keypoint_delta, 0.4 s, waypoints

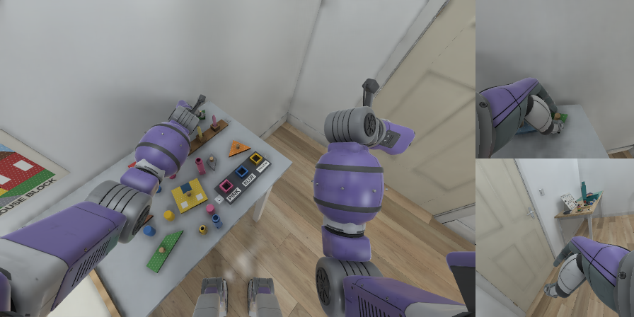R 382 400 328, 38 64 66, 87 0 -50, 26, tips 15 18 124, 15 75 126, 6 44 75, -10 40 66. L -153 564 551, 40 76 51, 79 0 -62, 12, tips 16 -28 125, 15 -66 126, 6 -44 74, -10 -40 66. Base. Head 0 59. Camera 591, 0 86 52, 100 0 0

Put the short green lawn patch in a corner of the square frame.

R500500500504501498496501502t500500500i500500500m499500500r500500500 L501502501490501507508501493t499492500i500509500m500500500r500500501 B500500500
